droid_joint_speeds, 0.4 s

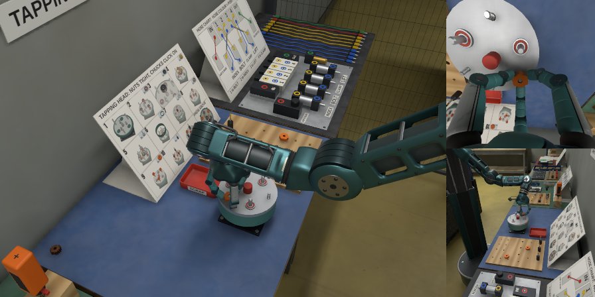R joints -46 38 55 -38 -107 -73, 454 299 97, 1 1 -100, -39 92 0, 23, tips 0 -21 151, 17 10 151, -17 10 151. Torso joints 827. Base. Camera -139 527 846, 69 -25 -68, -34 -94 -1

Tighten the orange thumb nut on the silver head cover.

[0.06, 0.23, -0.45, 0.27, -0.23, 0.78, 0.94, 0.000, 0.000, 0.000, 0.000, 0.000, 0.000, 0.000, 0.000, 0.000, 0.000, 0.000, 0.000, 0.000]
